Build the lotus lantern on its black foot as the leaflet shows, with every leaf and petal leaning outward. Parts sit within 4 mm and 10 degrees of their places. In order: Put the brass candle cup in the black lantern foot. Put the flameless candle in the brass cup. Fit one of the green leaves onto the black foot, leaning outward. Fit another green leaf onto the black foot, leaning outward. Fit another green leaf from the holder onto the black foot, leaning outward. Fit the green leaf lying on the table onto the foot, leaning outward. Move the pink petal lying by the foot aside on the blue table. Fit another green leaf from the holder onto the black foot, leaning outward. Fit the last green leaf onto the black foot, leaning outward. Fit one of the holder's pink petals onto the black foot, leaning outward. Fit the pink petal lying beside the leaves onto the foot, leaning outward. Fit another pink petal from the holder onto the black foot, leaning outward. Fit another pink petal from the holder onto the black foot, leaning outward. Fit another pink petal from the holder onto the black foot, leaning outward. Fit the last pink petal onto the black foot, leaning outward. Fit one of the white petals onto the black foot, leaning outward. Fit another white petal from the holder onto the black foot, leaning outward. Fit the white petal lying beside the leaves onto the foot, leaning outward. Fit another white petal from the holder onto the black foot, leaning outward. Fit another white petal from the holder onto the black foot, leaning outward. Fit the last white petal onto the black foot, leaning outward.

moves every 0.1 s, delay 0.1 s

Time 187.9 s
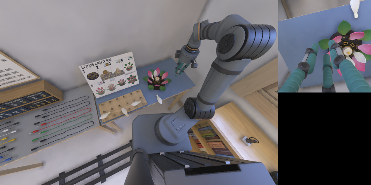C561 R575635368499600499441499420028e575540313 E496561

hold
hold
B500501500
B497509500
B492522500
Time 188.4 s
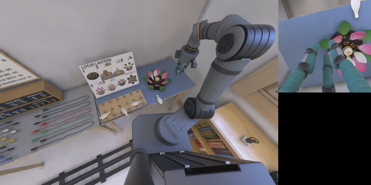C561 R575635368500600499441500420028e574540313 E496561

B488536500
B484546500
B482551500
B483550499
B485543499
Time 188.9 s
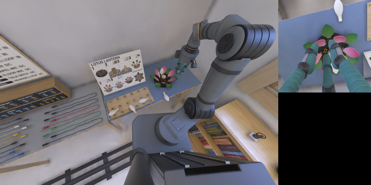C561 R575635368500600499441500420028e572540312 E496561

B489531500
B495516500
hold
hold
hold
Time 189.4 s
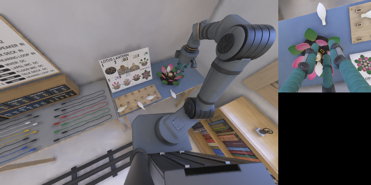C561 R575635368501600500441500420028e575540313 E496561

hold
hold
hold
hold
hold
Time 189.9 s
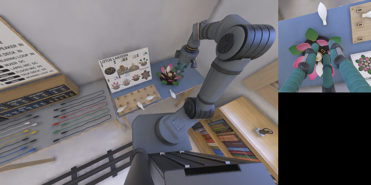C561 R575635368500600499441500420028e574540313 E496561

R501497498503506503500
R502496495506514506500
R504503491508523511500
R505511489510529516500
R506518488510532519500
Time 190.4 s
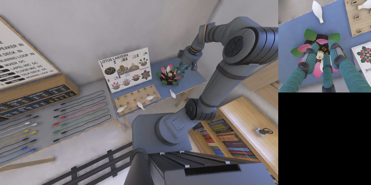C561 R576636365490599510422498437028e579539302 E496561

R507521487509532521500
R508521487507529521500
R508520488505525520497
R508521488503523520497
R508523487502523522500
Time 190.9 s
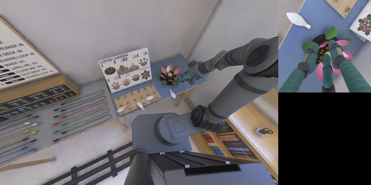C561 R579646359468589532406474479027e588540295 E496561

R509526485501525526500
R510528483501527529500
R512531483500526532500
R512533482498525535500
R512533483496523537500
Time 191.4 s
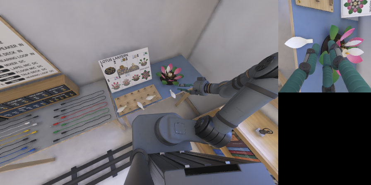C561 R584660351448568552430431520025e611554299 E496561

R511532483495520538500
R510531482493517539500
R509530483492514540500e555586482
R508529485492511541500e543587480
R505529488491508544500
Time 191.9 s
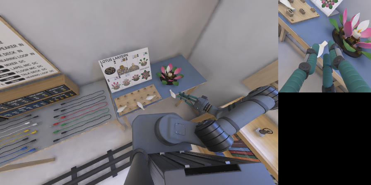C561 R590678341433527569509411544025e648605292 E496561

R502524489491505539500
R498517493492502532500
R495511501494500522500
R494507506496500512500
R496504504498500504500
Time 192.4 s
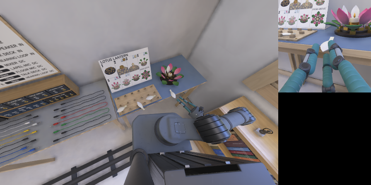C561 R590688337430495572558438552025e646633286 E496561

hold
R500500500
R500500500500500500500
hold
R500500500
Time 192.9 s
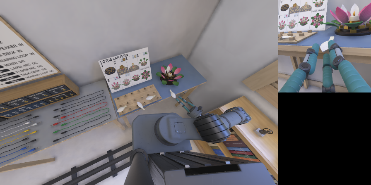C561 R589689338431493572561441553025e645635287 E496561

R500500500501500500495
R499503500503500503500
R499505501505500507500
R500506501507500509500
R499506501507500508500
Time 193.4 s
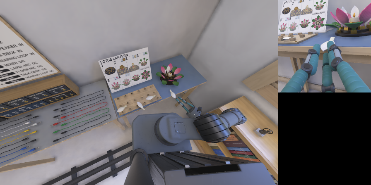C561 R589690338431486571564442551020e643641287 E496561

R493503506505500505500
R488498512
R488496513
R491497510
R495499505
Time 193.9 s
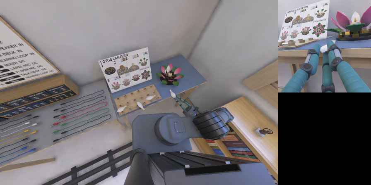C561 R585690342432476569568444547020e637649292 E496561

hold
hold
R500499499500500501481
hold
R500500500500500500500
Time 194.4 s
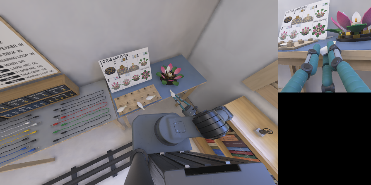C561 R584690344432475569568444547019e636649294 E496561

hold
hold
hold
hold
hold
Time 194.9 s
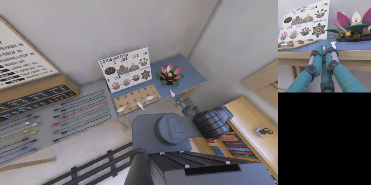C561 R584690343432475569568444547008e636649294 E496561

hold
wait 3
R501500501
hold
hold
hold
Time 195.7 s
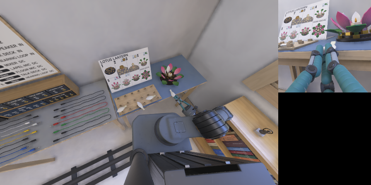C561 R584690344432475569568444547007e636649294 E496561

R500493499
R500484500
R499472503
R498462507
R498452514
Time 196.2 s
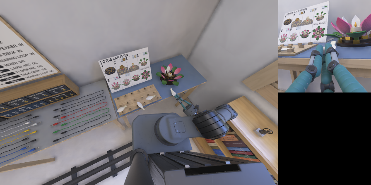C561 R584683344433476570569444547007e640642296 E496561

R497444522500499501500
R496445529495498501500
R497451533488497502500
R498462532482497502500
R498472529479497502500
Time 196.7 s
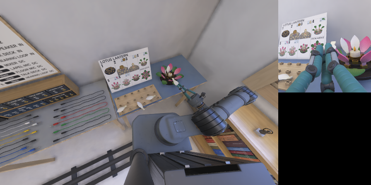C561 R582654358430487571567452557007e642602313 E496561

R499479527477498502500
R500484525477500502500
R500488522479501501500
R500491521479501501500
R501493520479502501500
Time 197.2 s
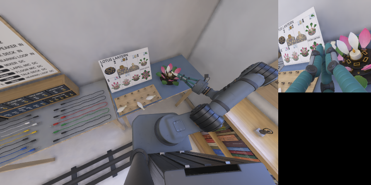C561 R582645372429515569567481572007e628573318 E496561

R501494520480503500500
R501496519480504500500
R501497518480504500500
R501498518481505500500
R501499517482505499500
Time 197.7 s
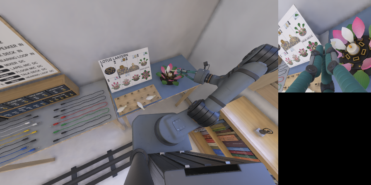C561 R582643381432538563570506571007e616560320 E496561

R501501517482506499500
R501501516481506499500
R501502516482507499500
R501503516483508498500
R502504516483508498500
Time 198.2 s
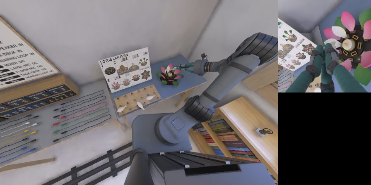C561 R583643391440561552578529556007e602552325 E496561

R502505516482508498500
R502507515482509497500
R501508515483510497500
R502508515483510496500
R502510515483511496500
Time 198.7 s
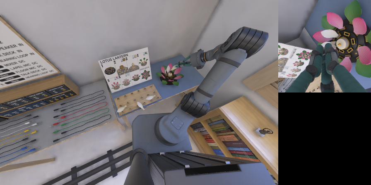C561 R584646399450577539586539534007e595552332 E496561

R502512515482512495500
R502514515482512494500
R502514513484512493500
R501515510486511494500
R501515506490509495500
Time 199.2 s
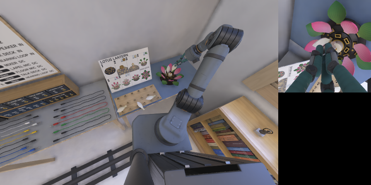C561 R585652407464591521593536503007e588558345 E496561

R501515504494505497500
R500509502
hold
R500499499500501500500
hold
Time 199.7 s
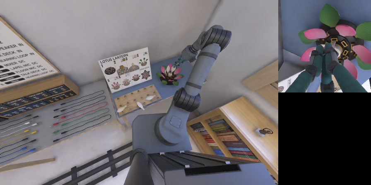C561 R585658409470594514594532491007e585562351 E496561

R500500500500500500500
R501501501
R501505502500500499500
R501508502
R500507502500500499500
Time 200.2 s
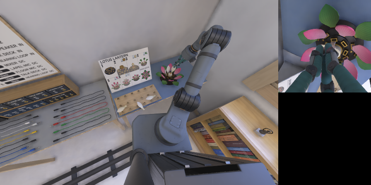C561 R585659409470595514595531491007e585562351 E496561

R501505501
R501504500
R500505500
hold
hold
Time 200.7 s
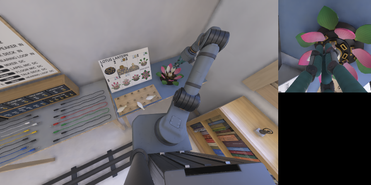C561 R586662409471595514595530491007e585564352 E496561

hold
R501502500
R501504501499500501513
R501504501
R501502501499500501500
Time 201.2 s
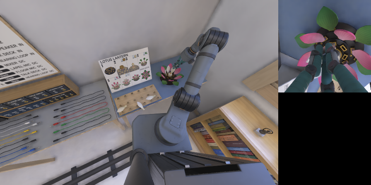C561 R586663410470595513595531490015e586565353 E496561

hold
R500500500
hold
hold
hold
R502492499
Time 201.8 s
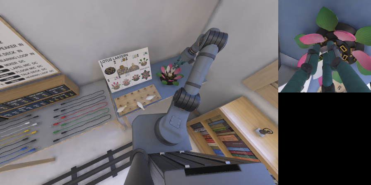C561 R586664410470595512594531490020e586566354 E496561

R505484497500499500500
R505479492501495499500
R500479487503488497500
R490487479506475494500e493479481
R480498471508464491500
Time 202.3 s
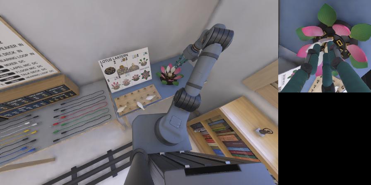C561 R587655406472595512596528504020e586561349 E496561

R475505465508459491500
R471508463507458491503
R469510462507459491500
R469511462506459492504
R468512461504459492500
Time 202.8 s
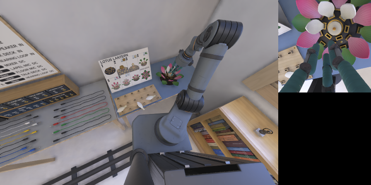C561 R570659384482598509562505578024e574547335 E496561

R468513462503459493500
R468514462503459493500
R469514461502459493500
R469515462501458494503
R469516464500459494500e482502494
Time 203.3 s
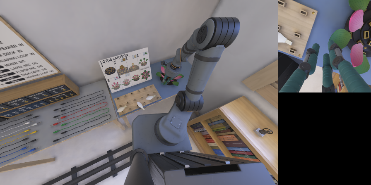C561 R553667364491600504488495599027e562543329 E496561

R472515467500462495500e484505494
R477514469500465496500e484506495
R480515474499467497500e485509497
R482516479498470497500e485512498
R487516485498479498500e487513501
